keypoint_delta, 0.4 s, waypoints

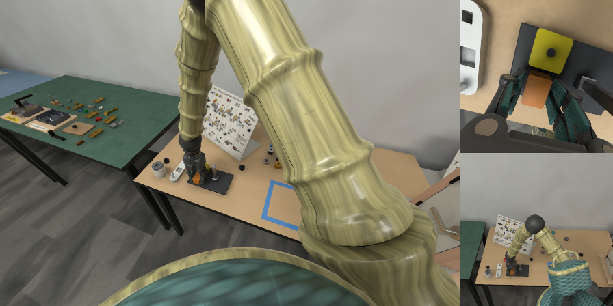R -150 654 497, 0 100 0, 94 0 -35, 47. Base. Head -16 45. Camera 698, 0 71 71, 100 0 0

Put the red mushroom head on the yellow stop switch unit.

R500493500504499499496500502 B500500500 E501500
